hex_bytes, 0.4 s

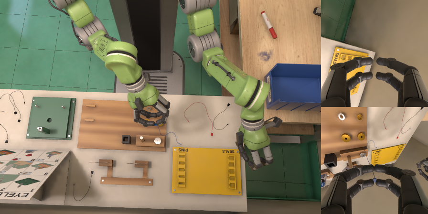R -9 821 170, 37 77 -52, 92 -39 9, 0, tips 18 -7 130, 18 7 130, -18 10 130, -18 -9 131. L 291 814 41, 22 73 -64, 26 -68 -68, 6, tips 18 11 130, 18 -11 130, -18 -11 131, -18 11 131. Base. Camera 976, 0 97 26, 100 0 0

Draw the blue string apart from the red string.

76EB6E7306FB82A851FFF800800800800800800800800800800800800803800803800800800F43800800800800800800800800800800800800800800800
